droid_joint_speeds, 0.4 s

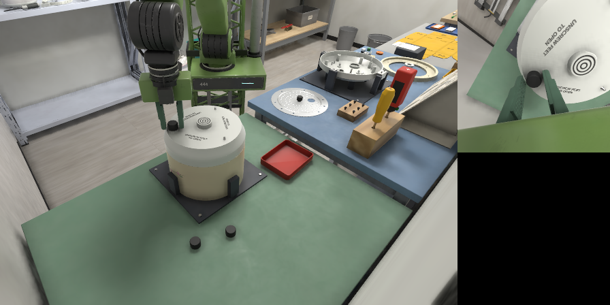R joints 10 29 107 0 43 166, 775 -125 179, 0 0 -100, -7 100 0, 33. Torso joints 568. Base. Camera 1347 -14 585, -75 4 -66, 5 100 0

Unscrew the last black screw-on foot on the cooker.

[0.00, 0.00, 0.00, 0.00, 0.00, -0.01, 0.82, 0.000, 0.000, 0.000, 0.000]
